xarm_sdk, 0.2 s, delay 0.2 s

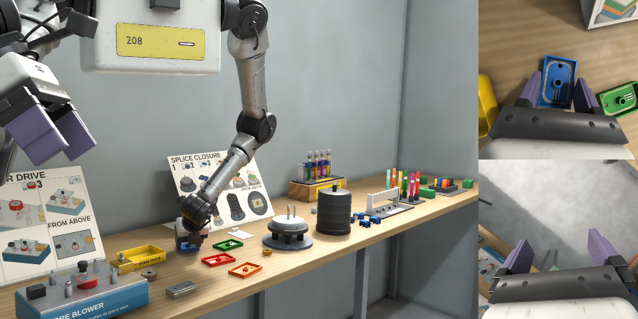R 545 -285 438, 34 46 -82, 88 -46 10, 94. L -195 180 29, -62 10 -77, 16 99 0, 56. Base. Camera 1092 -363 502, -86 48 -15, 49 87 1
right.set_servo_cartesian([545.4, -284.9, 437.8, 172.8, -34.4, 66.5])
right.set_gripper_position(850)
left.set_servo_cartesian([-195.1, 180.0, 28.5, 180.0, -39.3, 170.5])
left.set_gripper_position(503)
base.move(0.0, 0.0, 0.0)

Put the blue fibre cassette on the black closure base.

right.set_servo_cartesian([545.4, -284.7, 437.8, 172.8, -34.4, 66.5])
left.set_servo_cartesian([-186.7, 211.7, 87.6, 180.0, -39.2, 160.8])
left.set_gripper_position(452)
base.move(-0.1, 0.2, 0.0)
